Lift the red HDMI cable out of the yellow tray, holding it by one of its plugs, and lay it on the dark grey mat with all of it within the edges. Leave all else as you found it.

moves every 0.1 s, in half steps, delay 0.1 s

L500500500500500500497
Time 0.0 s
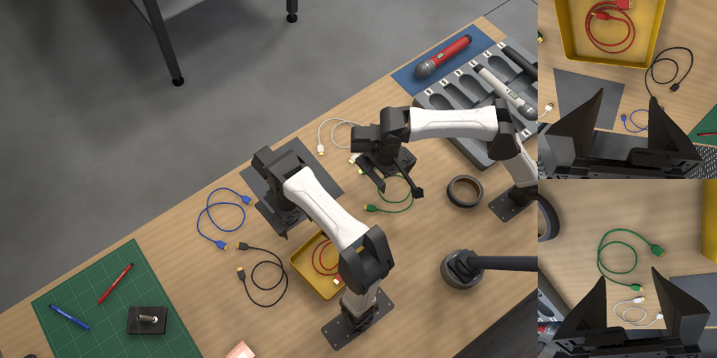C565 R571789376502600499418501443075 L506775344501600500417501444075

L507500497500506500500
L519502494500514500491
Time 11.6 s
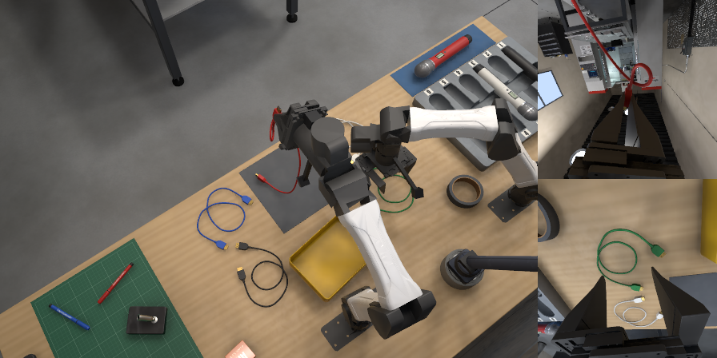C565 R571789376502600499418501443075 L495710385453515587414471459009

L505586498506486440500
L505586496505484443500
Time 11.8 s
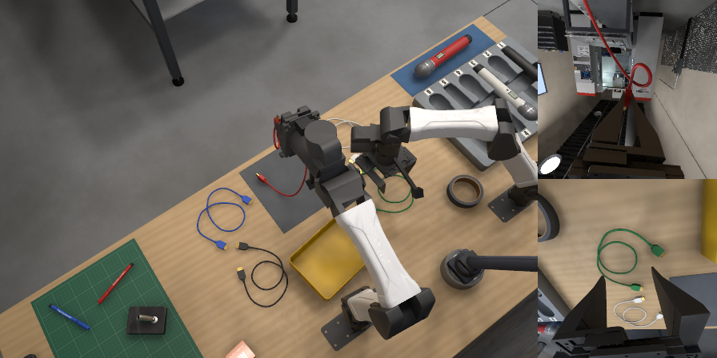C565 R571789376502600499418501443075 L495717385453521586412485456009

L503584497505482443500
L504586498503478444500
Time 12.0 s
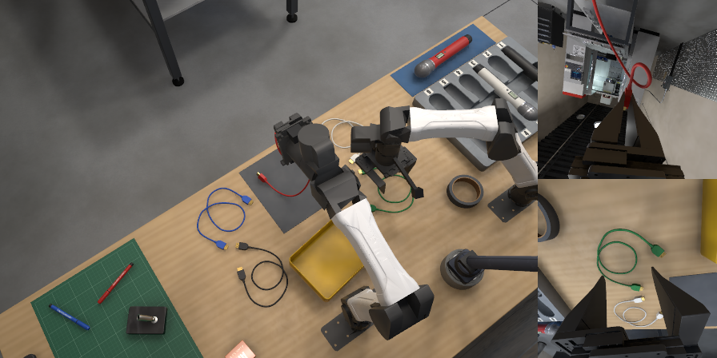C565 R571789376502600499418501443075 L495725385454529584413504451009

L504588500501476445500
L503590501501476445500
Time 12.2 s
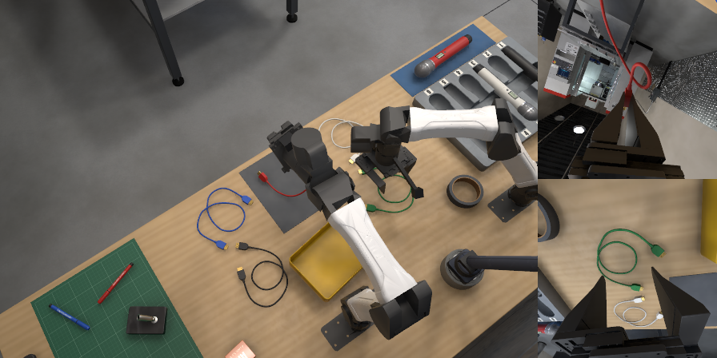C565 R571789376502600499418501443075 L496736384454538580422525443009

L500592500502474446500
L502592499500470447500
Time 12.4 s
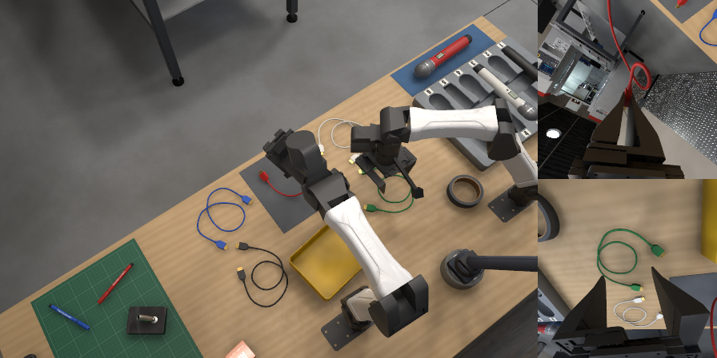C565 R571789376502600499418501443075 L496742385455544578429536439009

L502592499499468448500
L502588499499466450500
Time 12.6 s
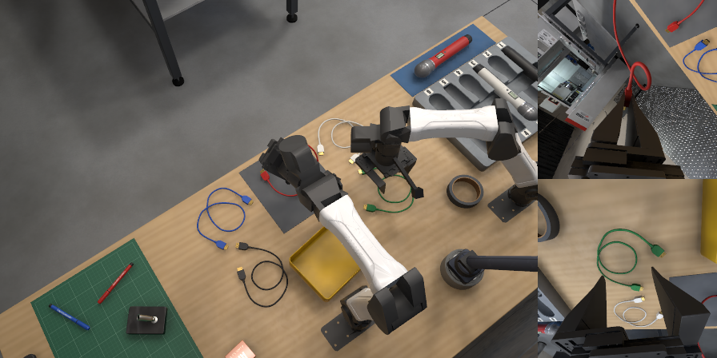C565 R571789376502600499418501443075 L497754385457554572448550431009

L502588499498464451500
L503590501498462452500
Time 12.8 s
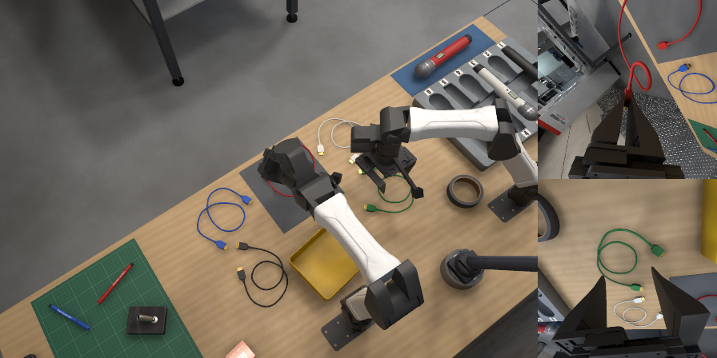C565 R571789376502600499418501443075 L497760384458560568461556427009

L501590502497460453500
L502592499495458454500
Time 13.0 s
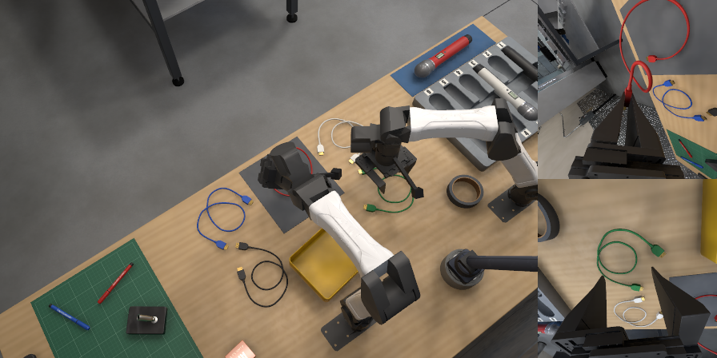C565 R571789376502600499418501443075 L497769385461567563480560423009

L500592500494458457500
L500592496493456459500
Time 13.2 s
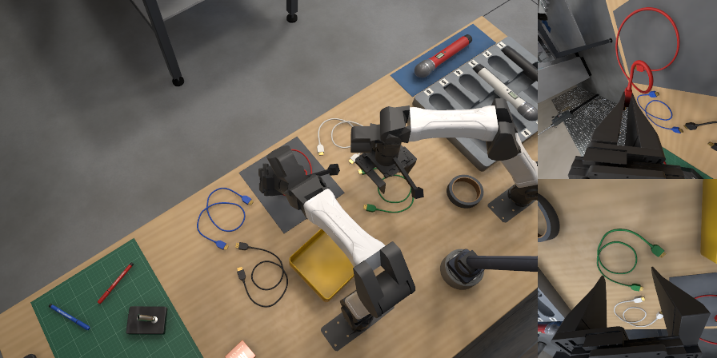C565 R571789376502600499418501443075 L498777385464574557500561421009

L498588496492456462500
L498582496491466471500
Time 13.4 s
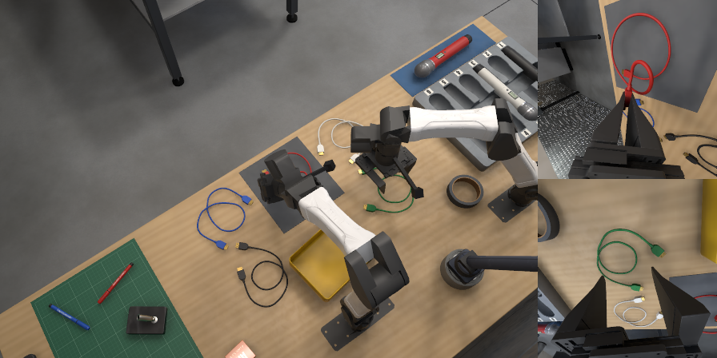C565 R571789376502600499418501443075 L498786385467580550520557421009

L497574499489478481500
L499564498487488486500
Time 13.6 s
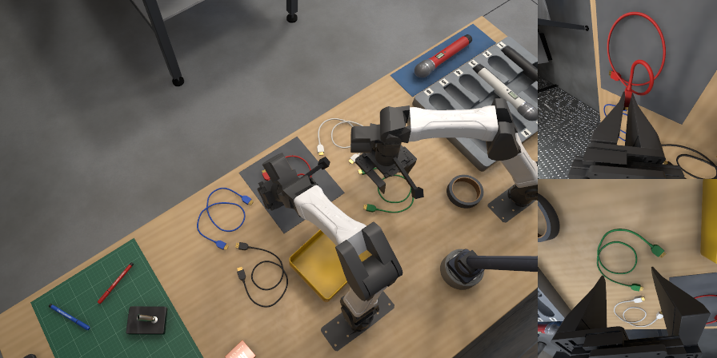C565 R571789376502600499418501443075 L498796384471586542538551423009

L497556497487494491500
L495546498
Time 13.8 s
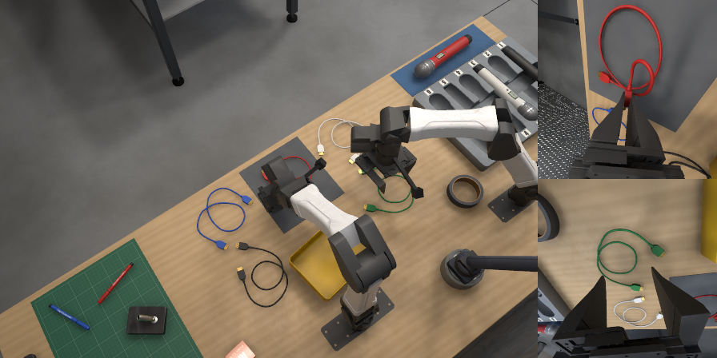C565 R571789376502600499418501443075 L499801384473588538542547422009

L494540501496498500500
L496532502
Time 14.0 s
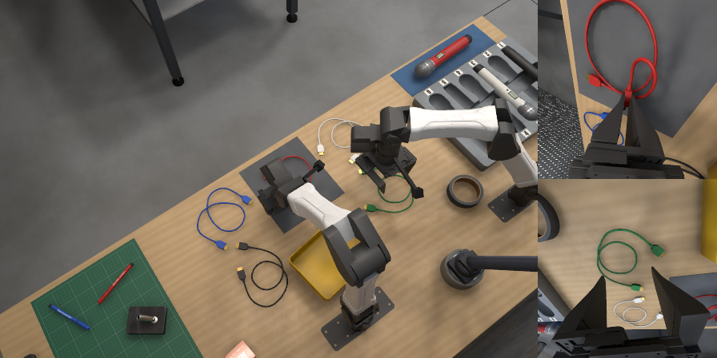C565 R571789376502600499418501443075 L499807384475590535544543421009

L497530499
L498526496
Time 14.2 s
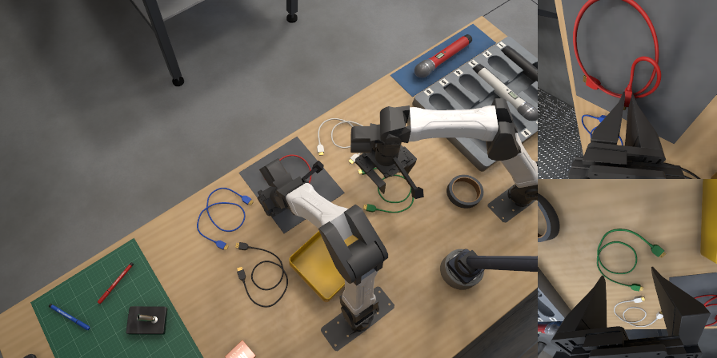C565 R571789376502600499418501443075 L498808385475590535544543421009

hold
L504524489
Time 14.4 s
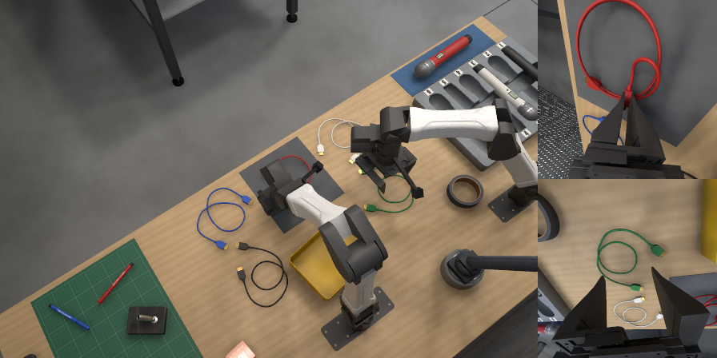C565 R571789376502600499418501443075 L498808386474589537543545422009

hold
hold
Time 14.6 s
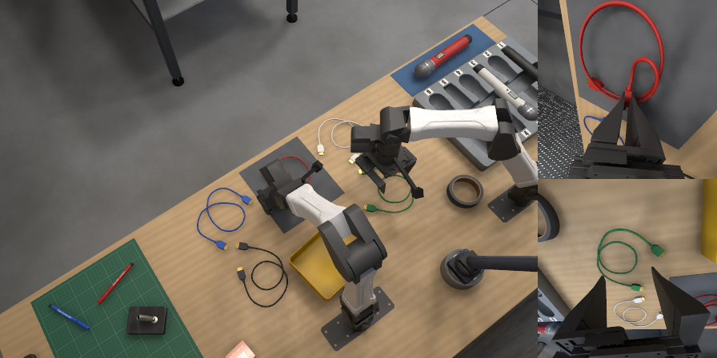C565 R571789376502600499418501443075 L497808386473589538543546422009

L506522484491500495525
hold
hold
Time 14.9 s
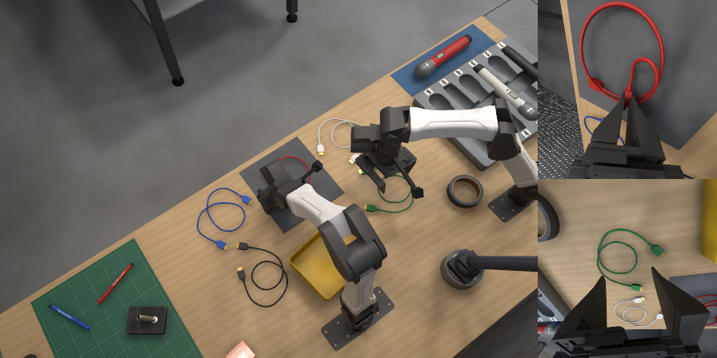C565 R571789376502600499418501443075 L497809386474589538543546422009

hold
hold
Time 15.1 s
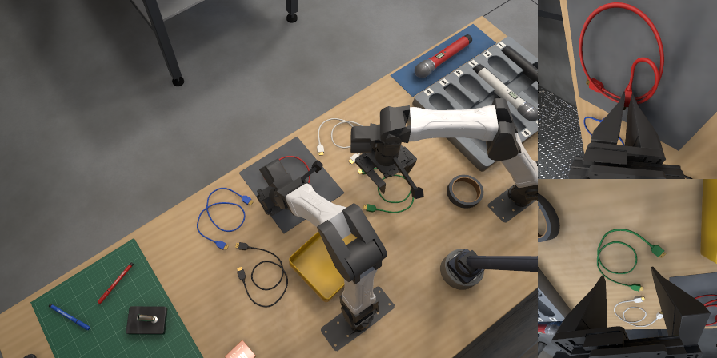C565 R571789376502600499418501443075 L497808386474589538543546422009

hold
L510522478
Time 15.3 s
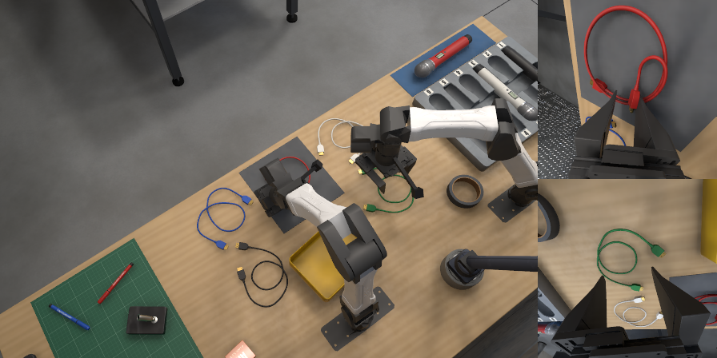C565 R571789376502600499418501443075 L497808387473588539543547423034

L514510472489498496500
L517494464489496496500
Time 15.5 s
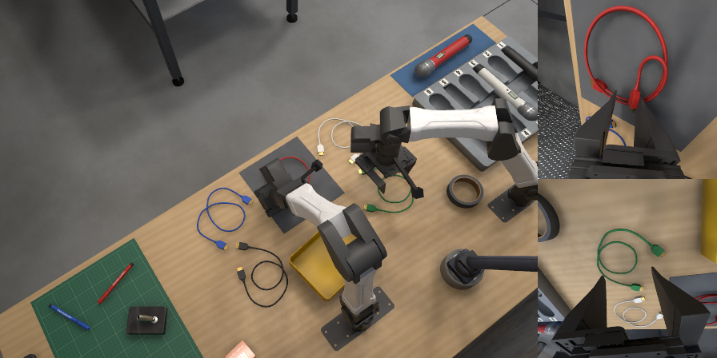C565 R571789376502600499418501443075 L497808387473588539543547423034

L514460452492490497500
L511422451497490499500
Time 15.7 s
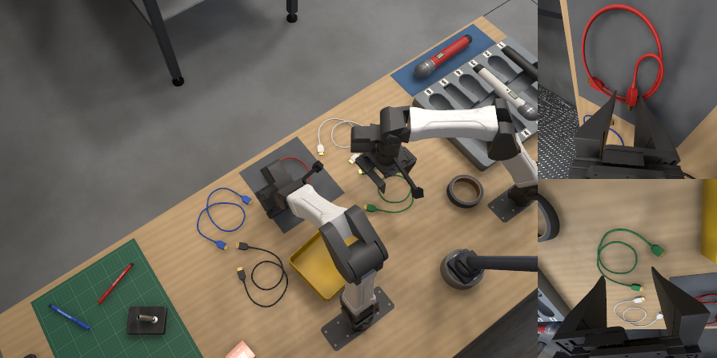C565 R571789376502600499418501443075 L498807384474589536544545422034

L499402448501488502500
L486398445501486502500
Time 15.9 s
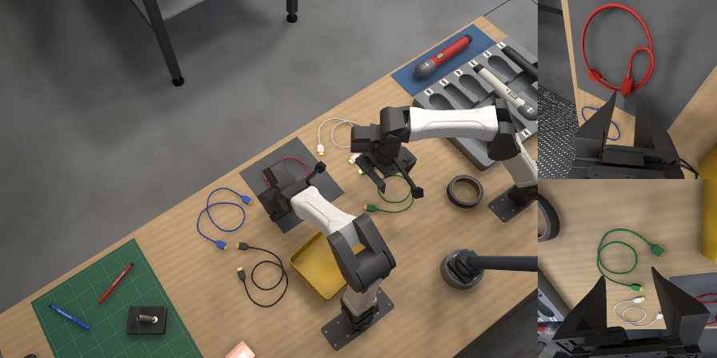C565 R571789376502600499418501443075 L499801380473590535547544423034

L477402444501486502500
L474410446501488502500
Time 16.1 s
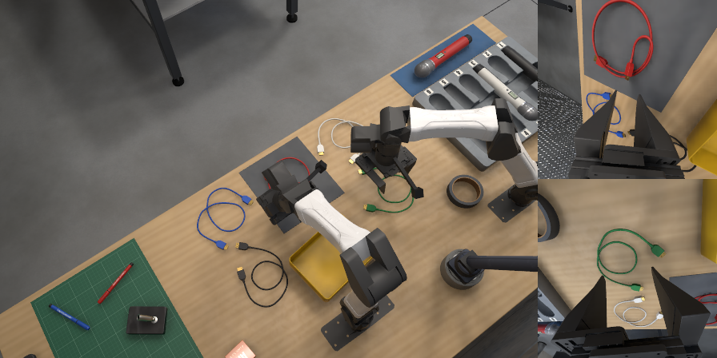C565 R571789376502600499418501443075 L498788373471590533551544426034

L476430456501492502500
L482452471503496501500
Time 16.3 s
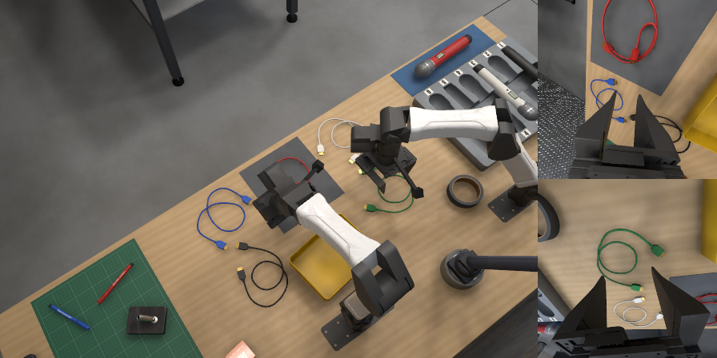C565 R571789376502600499418501443075 L495780368469589532554545428034

L493474484
hold
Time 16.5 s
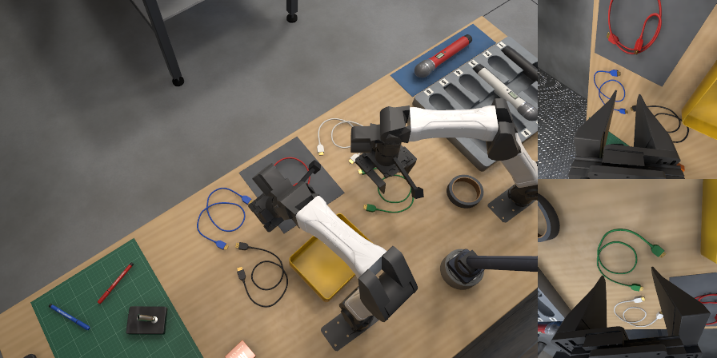C565 R571789376502600499418501443075 L494777366468589532554545429034

hold
hold
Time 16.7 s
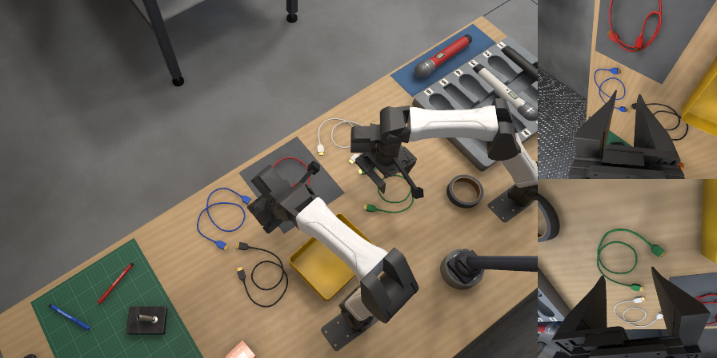C565 R571789376502600499418501443075 L494776365469589532554545429034

hold
hold
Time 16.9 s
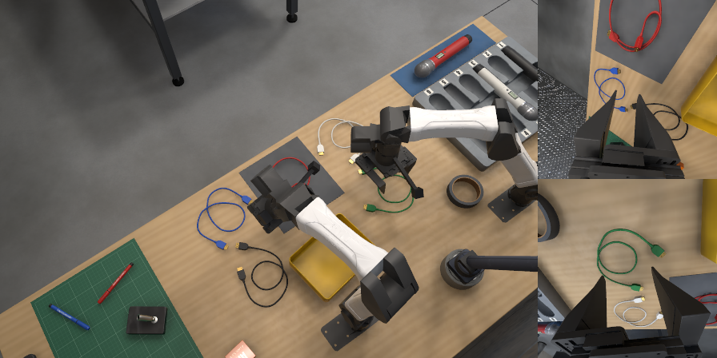C565 R571789376502600499418501443075 L493777365469589532554545429034

hold
hold
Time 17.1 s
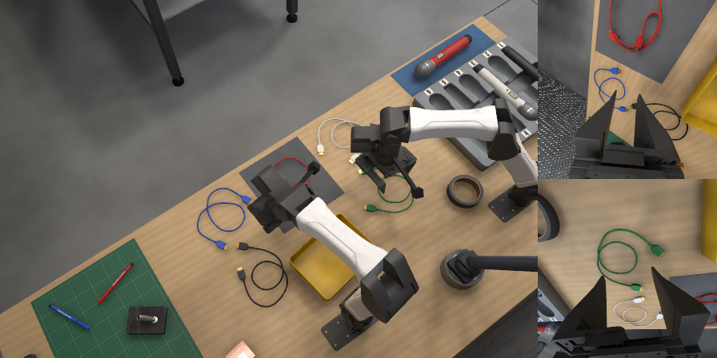C565 R571789376502600499418501443075 L493777365468589532554545429034

hold
hold
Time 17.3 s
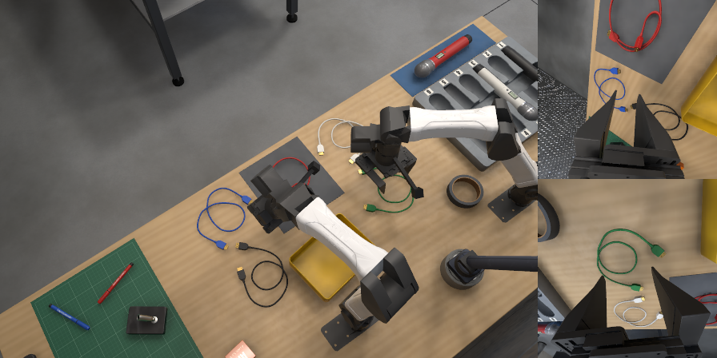C565 R571789376502600499418501443075 L493777365468589532554545429034

hold
hold
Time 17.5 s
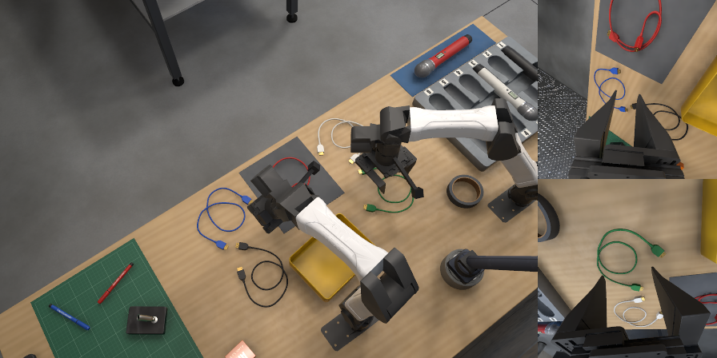C565 R571789376502600499418501443075 L493777365468589532554545429034

done
